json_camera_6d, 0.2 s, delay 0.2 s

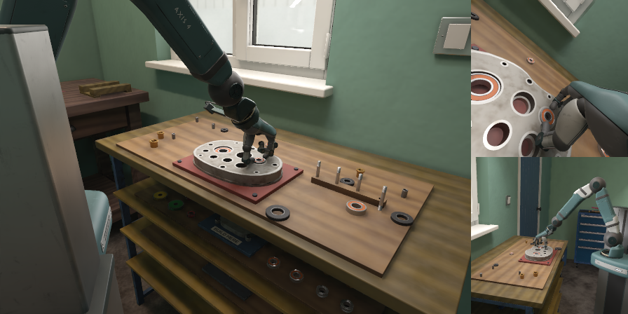R 62 14 788, -1 91 41, 82 -23 53, 17, tips 17 24 107, 17 68 108, 6 44 63. Base. Camera 385, 1 -91 -41
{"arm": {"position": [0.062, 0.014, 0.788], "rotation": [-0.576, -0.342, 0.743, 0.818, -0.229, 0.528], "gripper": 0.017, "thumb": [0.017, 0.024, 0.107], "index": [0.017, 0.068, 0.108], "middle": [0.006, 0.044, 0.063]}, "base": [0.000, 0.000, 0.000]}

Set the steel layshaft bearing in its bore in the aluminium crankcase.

{"arm": {"position": [0.062, 0.013, 0.788], "rotation": [-0.575, -0.341, 0.743, 0.818, -0.229, 0.528], "gripper": 0.021, "thumb": [0.016, 0.020, 0.108], "index": [0.016, 0.072, 0.108], "middle": [0.006, 0.043, 0.063]}, "base": [0.000, 0.000, 0.000]}
